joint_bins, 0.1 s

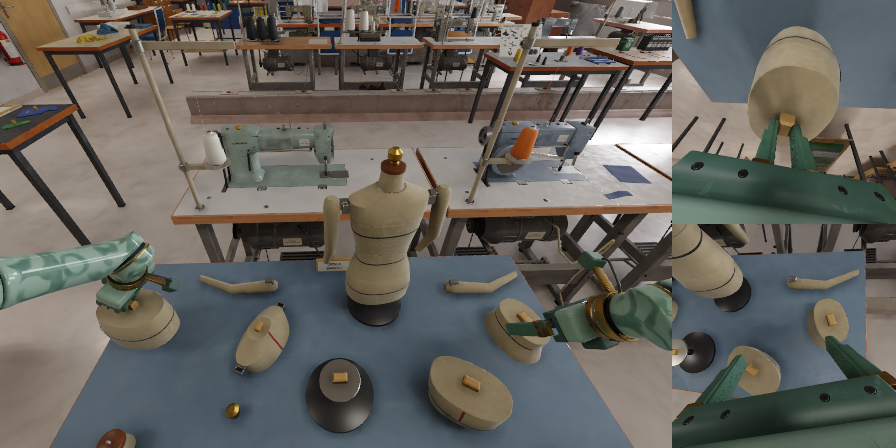R joints -7 73 -10 116 -137 59 0, 410 -396 262, 48 15 -87, 29 -96 -1, 110. L joints 75 41 -111 59 -138 73 -89, 536 475 172, 12 46 -88, -97 25 0, 18. Torso joints 443. Base. Head -2 41. Camera 120 -2 768, 75 -2 -66, -3 -100 0

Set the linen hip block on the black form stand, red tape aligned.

128 128 128 128 128 128 128 255 130 129 128 132 127 134 136 0 128 128 128 128 128 128
